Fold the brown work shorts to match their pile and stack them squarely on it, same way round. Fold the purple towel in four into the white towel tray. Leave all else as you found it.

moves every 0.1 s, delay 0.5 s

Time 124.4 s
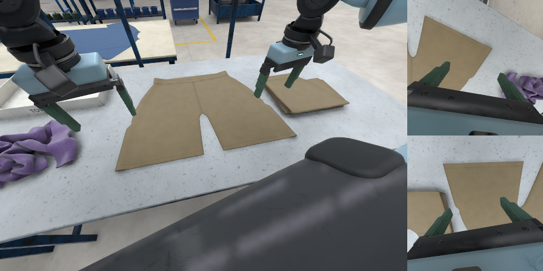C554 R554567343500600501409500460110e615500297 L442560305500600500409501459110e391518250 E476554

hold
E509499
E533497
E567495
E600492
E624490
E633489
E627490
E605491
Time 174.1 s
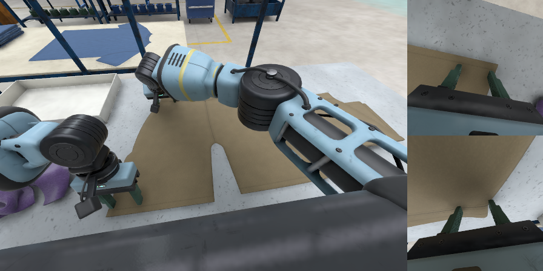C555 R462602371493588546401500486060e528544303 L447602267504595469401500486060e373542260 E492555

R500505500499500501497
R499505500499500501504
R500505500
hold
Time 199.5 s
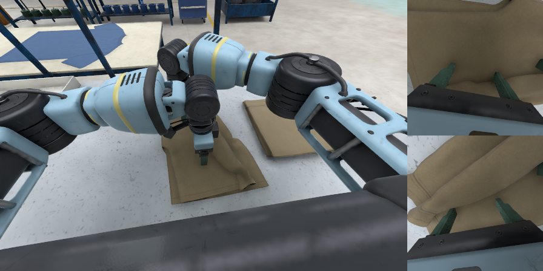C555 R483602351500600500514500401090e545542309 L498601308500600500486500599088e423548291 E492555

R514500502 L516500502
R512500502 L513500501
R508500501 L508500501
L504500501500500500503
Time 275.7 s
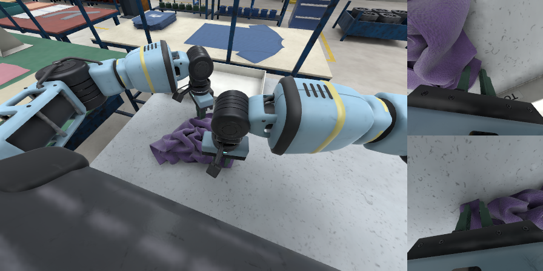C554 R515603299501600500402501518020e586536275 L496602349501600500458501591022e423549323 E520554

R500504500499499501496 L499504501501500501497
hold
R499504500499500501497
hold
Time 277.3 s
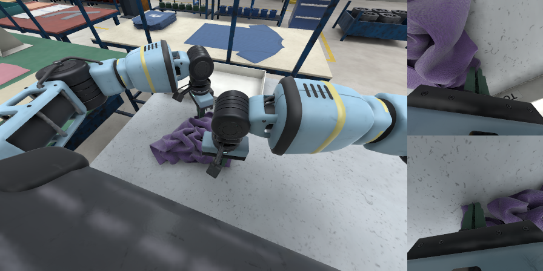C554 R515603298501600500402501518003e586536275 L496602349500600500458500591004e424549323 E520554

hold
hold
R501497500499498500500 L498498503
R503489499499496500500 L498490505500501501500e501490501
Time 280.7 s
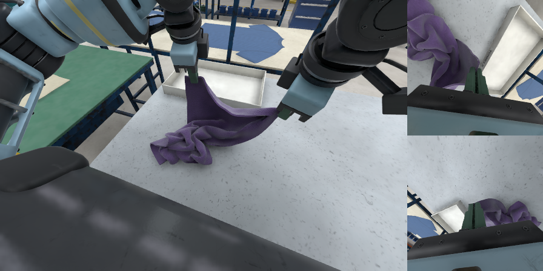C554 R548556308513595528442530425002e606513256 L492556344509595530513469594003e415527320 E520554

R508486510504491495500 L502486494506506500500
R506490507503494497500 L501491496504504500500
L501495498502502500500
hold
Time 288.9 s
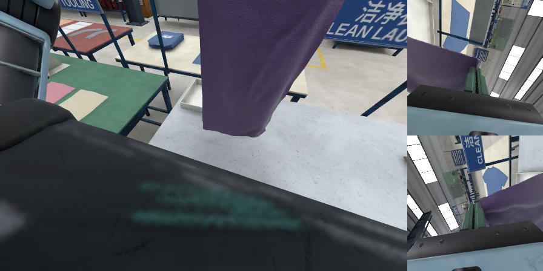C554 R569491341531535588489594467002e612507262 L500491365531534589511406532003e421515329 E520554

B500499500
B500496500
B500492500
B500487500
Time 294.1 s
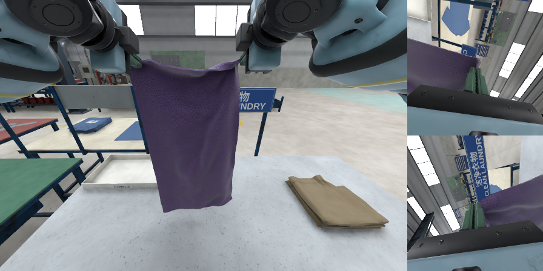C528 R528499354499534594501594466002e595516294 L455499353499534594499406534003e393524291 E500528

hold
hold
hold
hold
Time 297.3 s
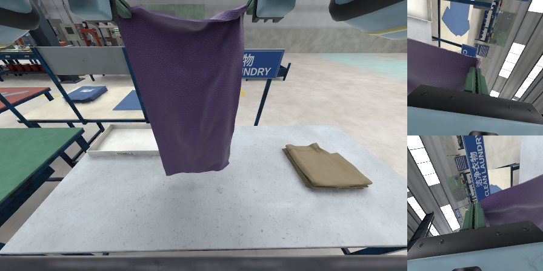C542 R528494356499534594501594466002e595511296 L455494355499534594499406534003e393518293 E500542

hold
hold
hold
R500500496499500500500 L500500496499500500500
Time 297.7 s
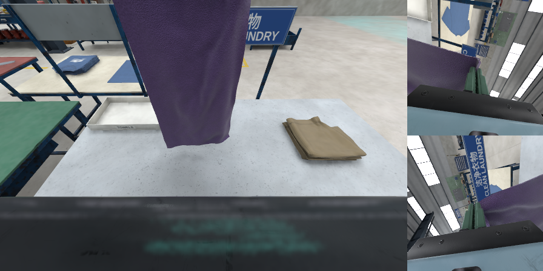C550 R528492358499534594501594466002e595508298 L455492356498534594499406534003e393516295 E500550

R500500492498500500500 L500500492498500500500
R500500488497500500500 L499499488497500500500
R501501485495500500500 L499500485495500500500
R501501484495500500500 L499500484495500500500
R501500484495500499500 L500500484495500500500e498489493
R500501484495500499500e500488493 L500501484495500500500e496484488
R500500484494500500500e502485489 L499500483494500500500e496483487
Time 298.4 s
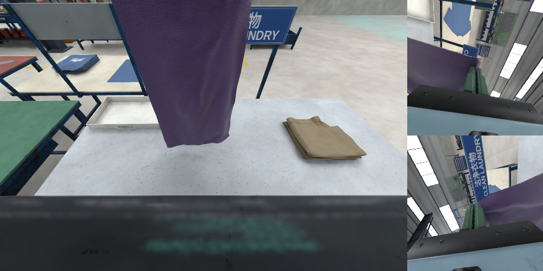C550 R528492355499536593501593464002e595508298 L455492354499536593499407536003e393515294 E500550

R501501485495500500500e502489492 L499500483494500500500e496485488
R501500491497500500500 L499500485495500500500e496486488
R500502498 L499502492e498492493
L500499497499500500500
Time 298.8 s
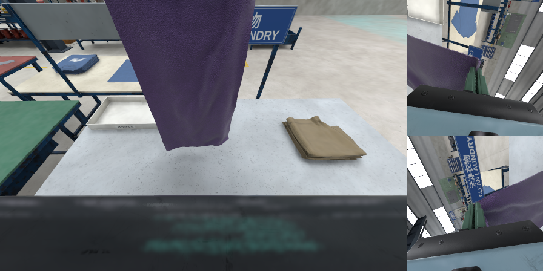C550 R528492348499543590501590457002e595506297 L455492347499543590499410543003e393512293 E500550

R500500500
hold
hold
L500500500499500500500
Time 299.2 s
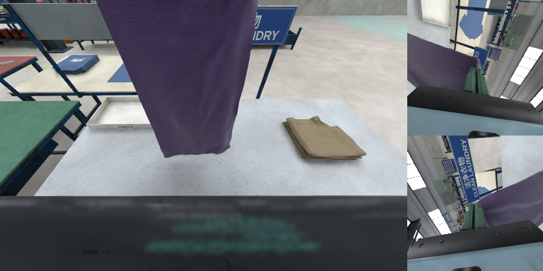C550 R528492343499549587501587451002e596502294 L455492341499550587499413550003e390506287 E500550

hold
R500501502 L500501501
R500504505e501500499 L500504505
R499509509e504499497 L500509509
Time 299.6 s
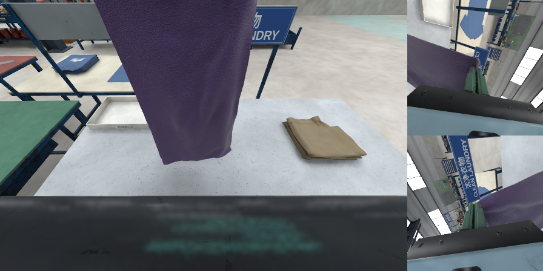C550 R528492343499549587501587451002e596501293 L455492340499550587499413550003e390505286 E500550

R499513513e504500498 L500513513
R499516516e503505502 L500516516
R500514517 L499516517
R500514517 L499515517
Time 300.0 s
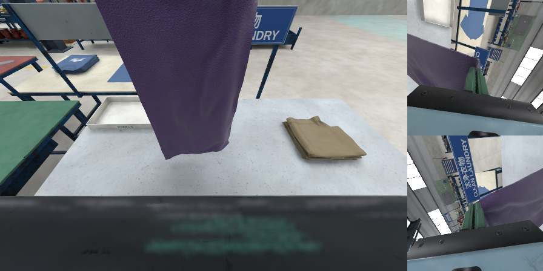C550 R528492344499548587501587452002e596502293 L455492341499551586499414551003e390505287 E500550

R500516518 L500516517500500500500
R499515518 L500515517501500500500
R499514518 L500515517
R499515518501500500500 L500516517
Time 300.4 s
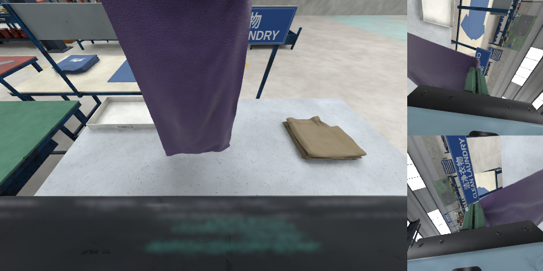C550 R528498350499548588501588452002e597502293 L455498347499551586499414551003e390508288 E500550

R499514518 L500515518501500500500
R500514518 L500515518
R500514518501499500500 L500515518501500500500
R499514518502500500500e499515507 L500515517501500500500
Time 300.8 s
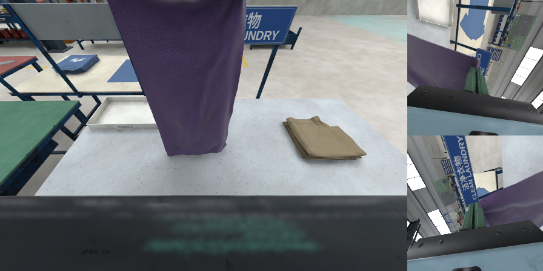C550 R528505358499548587501587452002e597507296 L454505354499550587499413550003e389513291 E500550

R499514518502500501500 L500515517502500500500
R499514518502500501500 L500514518
R500515518502500500500 L500515518501500500500
R499514518502500500500 L500515518502500500500
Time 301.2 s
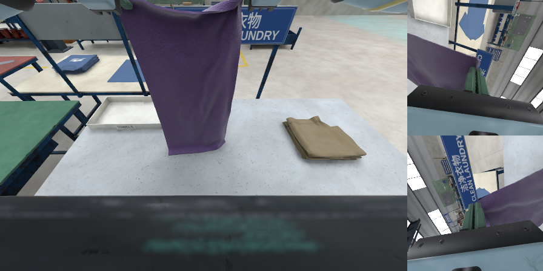C550 R528511366499547588501588453002e597511298 L454511362498549587499413549003e389518293 E500550

R499514518502500500500 L500514518
R499513518 L500515518502500500500
R499513518502500500500 L500514518502500500500
R499514518502500501500 L500515518502501500500e501507503
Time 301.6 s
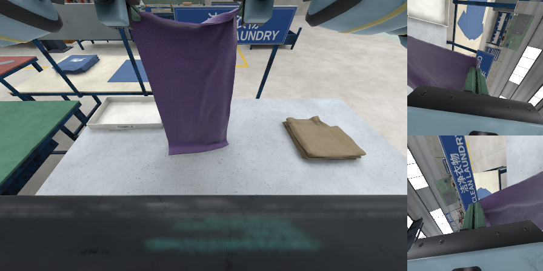C550 R528518374499545589501589455002e597517302 L454518371498547588499412547003e390522295 E500550

R500515518502500501500 L500514517
R500514518502500500500 L500515517502500500500
R499513518502500500500 L500514518
R499514518502500500500 L500515518502500500500
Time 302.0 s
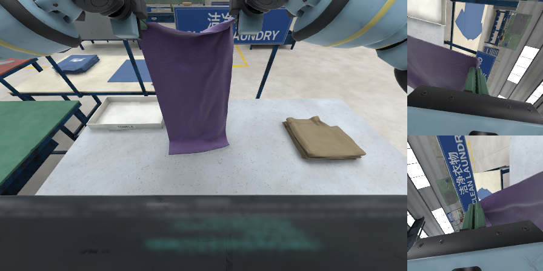C550 R528524382499543590501590457002e595522304 L454525378498544590499410544003e390526297 E500550

R499514518 L500515517
R499515518502500500500e495506503 L500515517502500500500
R499514518 L500514518
R500514518 L500514518
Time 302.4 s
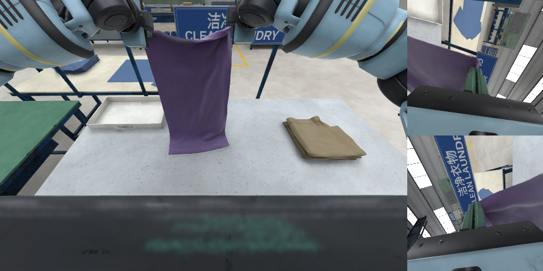C550 R528530390499540592501592460002e594526305 L454531386498542591500409542003e391530298 E500550

R500515518501500501500 L500515517501500500500
R500514518502500501500 L500515517502500499500
R499515518 L500515518
R499514518502500500500 L500515518502500500500
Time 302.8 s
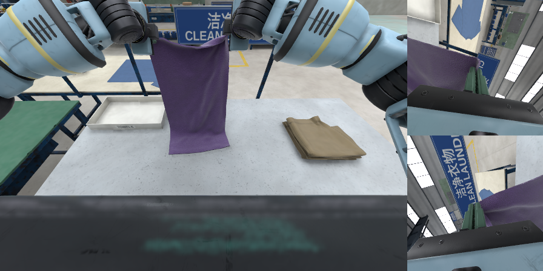C550 R527537398499538592501592462002e591530307 L454538394498540592500408540003e393534300 E500550

R499515518 L500515517
R499515518 L500515517
R499514518502500500500 L500514517502500500500
R500515518 L500515517e508506504
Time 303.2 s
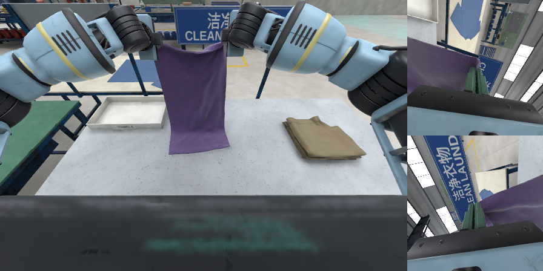C550 R528543405499537593500593463002e588534309 L454544402499539592499408539003e396538303 E500550

R499515517 L500515518502500500500e509505505
R500513516501500500500 L499513516
R499510513 L500511512
R500507509 L500506508501500500500
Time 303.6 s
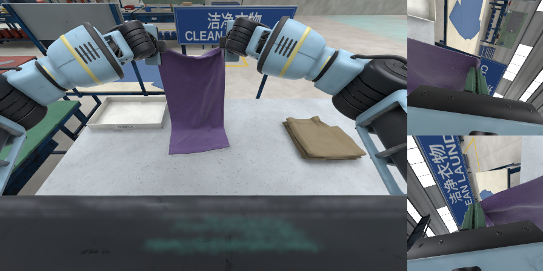C550 R527550413499535593501593465002e584538311 L453551410498537593499407537003e400542305 E500550

R500503503501500500500 L500503503
hold
L500500500
R500500500
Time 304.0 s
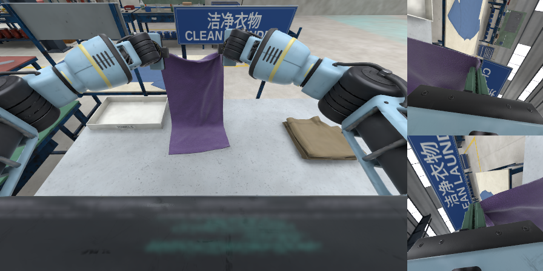C550 R527556420499534594501594466002e579542312 L453557416498536593499407536003e404544307 E500550

hold
L500500500501500500500
hold
hold
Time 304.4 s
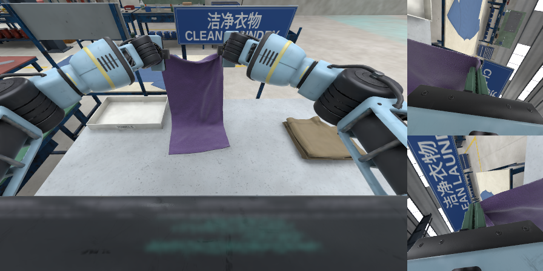C550 R527557422499533594501594467002e577543312 L453558418498535594499406535003e405545307 E500550

hold
hold
hold
hold
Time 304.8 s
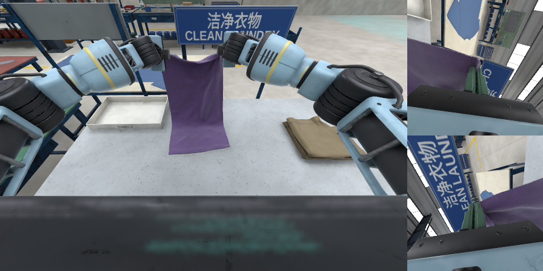C550 R527557422499533594501594467002e577543312 L453558418498535594499406535003e406546307 E500550

hold
hold
hold
hold
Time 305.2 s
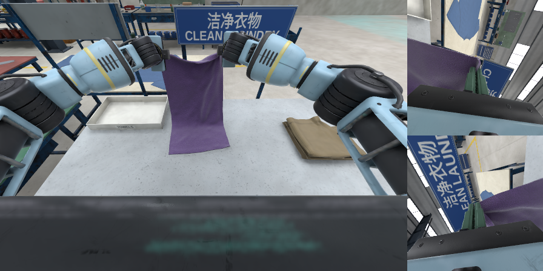C550 R527557422499533594501594467002e577543312 L453558418498535594499406535003e405546307 E500550

hold
hold
hold
hold
hold
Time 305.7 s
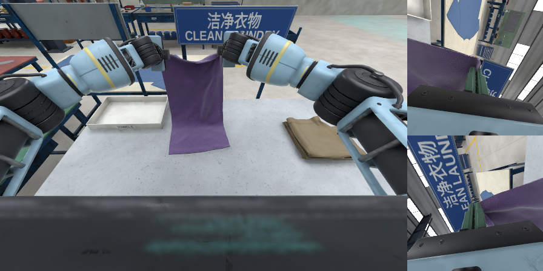C550 R527557422499533594501594467002e577543312 L453558418498535594499406535003e405546307 E500550

hold
R500506501 L500505501
R500512501 L500510501500500500500
R500519502499500501500 L500517501499500500500
R501521502498499501500 L501519502
R501524501e499507500 L501521501499500499500
R501523500499500500500e499507500 L501521500
R500521500498500500500 L500520500
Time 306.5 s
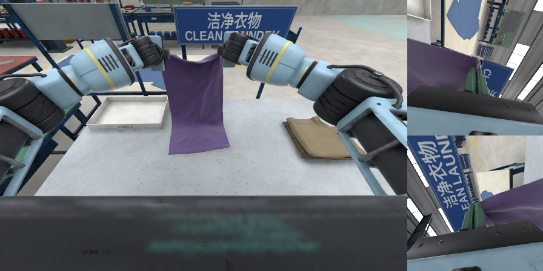C550 R527558422499533594501594467002e577543313 L453559418498535594499406535003e406546307 E500550

R500524499 L500522499499500500500
R501520497498500499500 L500519496498500499500
R502519493498500499500 L501518492498500499500
R502519489498500499500 L501519487498499500500
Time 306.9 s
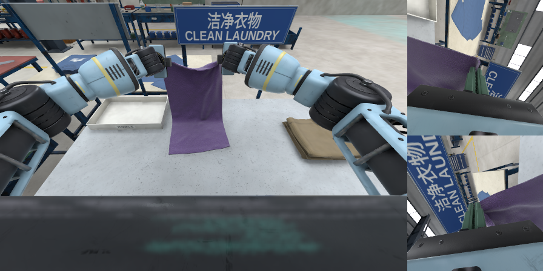C550 R528567423498535593501594465002e577547312 L454567419499536593499407536003e406550307 E500550

R502519487498500500500 L501520484497499500500
R502517485498500500500 L501518483497500499500
R502518484498499499500 L501519482498500499500
R501517485498499499500 L501518483498500499500e491506495
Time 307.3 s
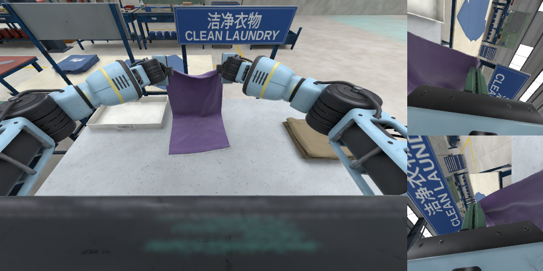C550 R528577422498538592501592462002e577551312 L454576418499538593498407538003e406554307 E500550

R502518486498500500500 L501518483e492505495
R502516486498500500500 L501517484498500499500
R502516486 L501518484
R502517485498500499500 L501517483498499500500
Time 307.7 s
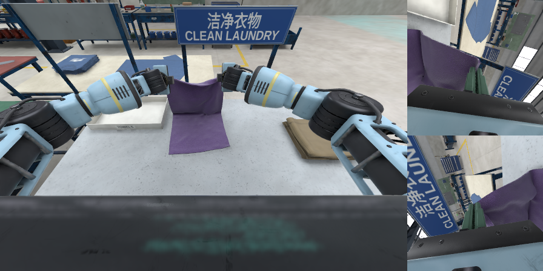C550 R529585417499541591502591459002e581555311 L454584412499542591497409541003e403558305 E500550

R501517485 L501516483498499499500
R501515485498500500500e508504497 L501515483498500499500
R502516485498499500500e508504497 L501517483498500499500
R502514485499499499500e508505496 L501516483
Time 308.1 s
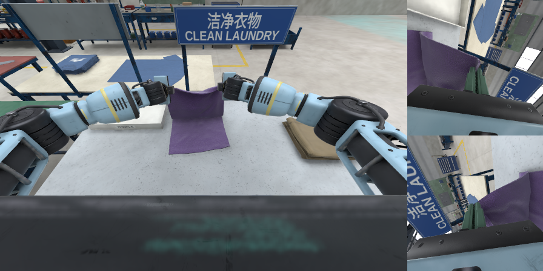C550 R529592410498544590503590456002e585558310 L455592404499544590496410544003e399561303 E500550

R502515484499500499500 L501515482498499500500
R501516484498500500500 L501516482
R501516485498500499500 L501516483498500499500
R502516485498500499500 L501516483498500499500
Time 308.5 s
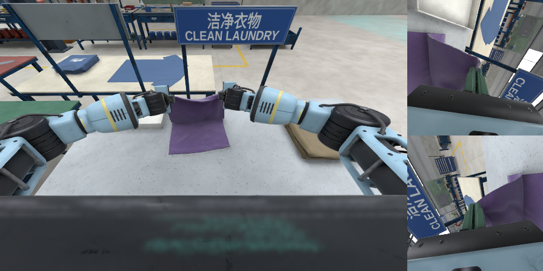C550 R530600403498547589504588454002e589562308 L455599397499546589495411546003e396565300 E500550

R502517485 L501516483498499499500
R502516485498500500500 L501517483498499499500
R501516485498499499500 L501517483498500499500
R501517486 L500516484498500499500e496505495
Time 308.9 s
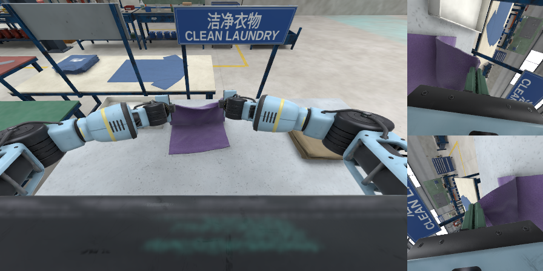C550 R530607397498548587505587452002e592564306 L456606389498548588495412548003e394569298 E500550

R502517486499500500500 L501517483e497505496
R502516485498500500500 L501516483498500500500
R501516485498499499500 L501517483498499499500
R501516486498500499500e503505497 L501517484498499499500
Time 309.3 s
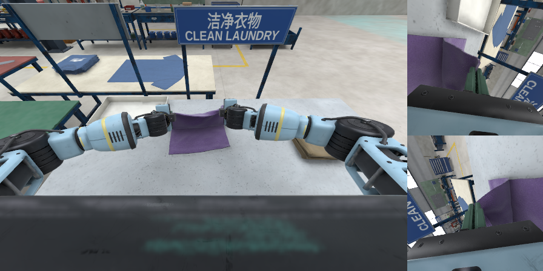C550 R531614390498551586506586450002e595568304 L456614382498550586494414550003e392573295 E500550

R502518486498500499500e503505497 L501517484
R502517486e503506496 L501517484498500499500
R502516486498500500500 L501516484498500499500
R501513488 L501513487
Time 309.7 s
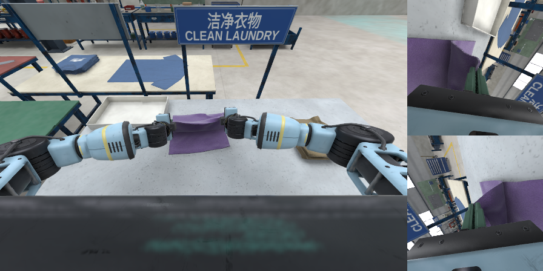C550 R532621383498553585507585448002e597572302 L457621374499552585493415552003e391575293 E500550

R501509492 L500509491499499500500
R500504497 L500505496
hold
L500500500
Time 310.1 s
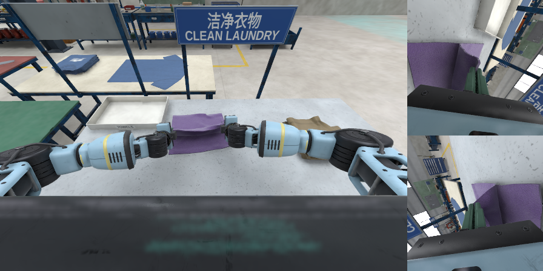C550 R532628377499554584508584446002e598574300 L457628367499554584492416554003e390579290 E500550

hold
hold
hold
R500503498499499499500 L500503498
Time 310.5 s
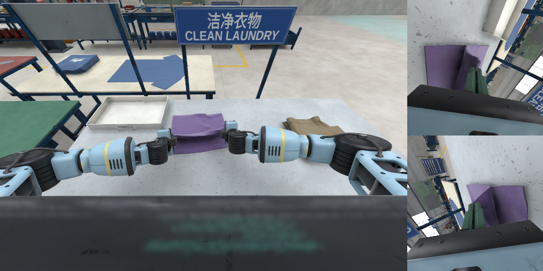C550 R533632373499556583508583445002e599576299 L457632363498555583491417555003e390582289 E500550

R500507495 L500507495499500499500
R501511493498500500500 L500510493498500499500
R501512491498500500500 L499512492498500499500
R501512491498499499500 L499513491498500500500
R501513491498499499500 L500514490497500500500
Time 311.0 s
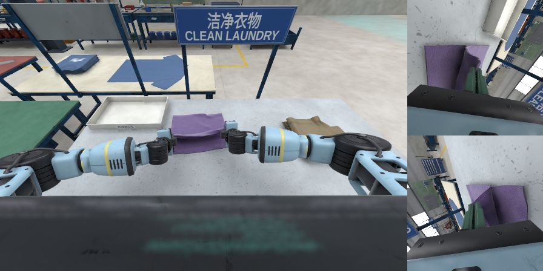C550 R533633373499556583508583445002e599576299 L457632363498555583491417555003e390582289 E500550

R502514491498500499500 L501513490497499499500
R502514491498500499500 L500513491
R501513492498500500500 L500513491498500499500
R501513491498500500500 L500513491498500499500e500502498
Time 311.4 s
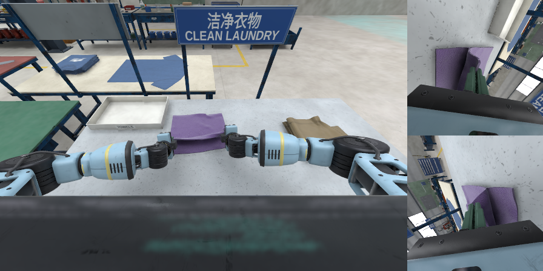C550 R533637370498558582509581443002e599578298 L457637360499557582490418557003e390583287 E500550

R501514491498499499500 L500513491498500500500
R501513492498499499500 L500512492498500500500
R501511494498500500500 L500511493498499500500
R500507496 L500507496
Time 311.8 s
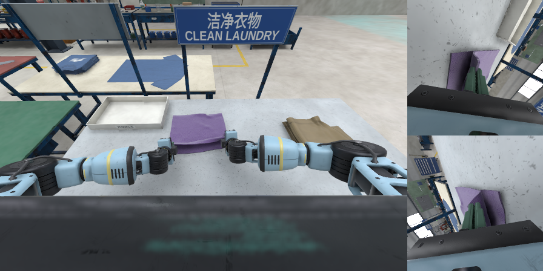C550 R533643366499560580510580440002e599581296 L457643356499560580489420559003e390586286 E500550

R500503498499500500500 L500504498499500500500
hold
R500500500
hold
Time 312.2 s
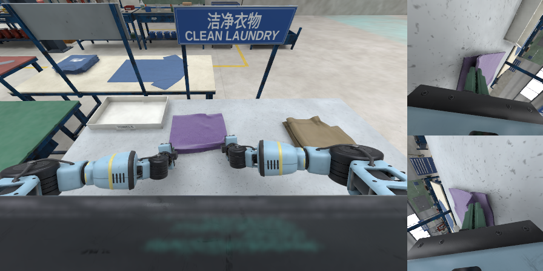C550 R534649362498562578511578438002e599583295 L457648352499562579489422561003e390588285 E500550

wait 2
R501500498
R502500496
R504501493
R505501492e506498498 L500500499
R506501492e506498498
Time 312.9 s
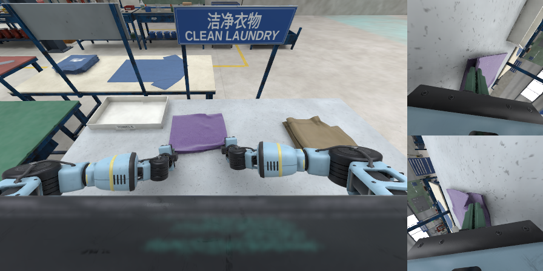C550 R534650361498563578511577438002e599584295 L457650352499563578489422562003e390589284 E500550

R506501492e506499497
R505501493
R504501496
R503501498
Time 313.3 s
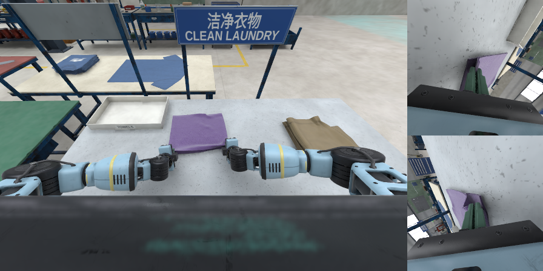C550 R535650359498563578511577438002e601584294 L457650352499563578489422562003e390589284 E500550

hold
L498500500
hold
hold
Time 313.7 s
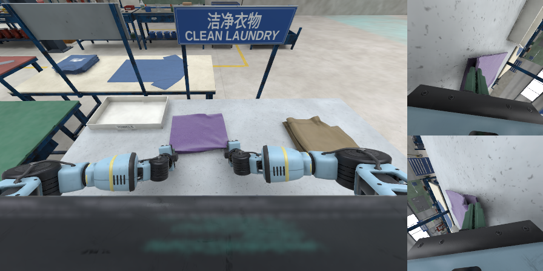C550 R537650356498563578511577438002e603584293 L458649351499562578489422562003e390589284 E500550

R500500501
R498500501500501499510 L498500500500499500510
R498500501500501499505 L498500500500499500505
R497500501500500500506 L499500500500500500504
R498499502 L500499501
R499498502500500500516 L500498502500500500509
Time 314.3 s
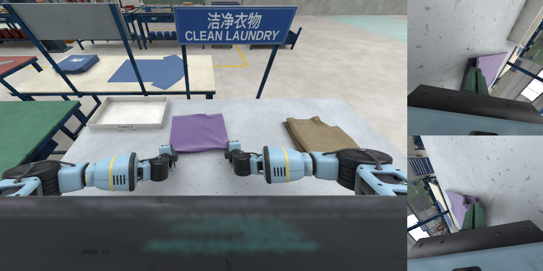C550 R537651356498563578511577438002e603584292 L458649351499563578489422562003e390589284 E500550

R499496502 L500497502
R499496503500500500509 L500496503500500500509
R500495503 L500495504
R500495503 L499495503
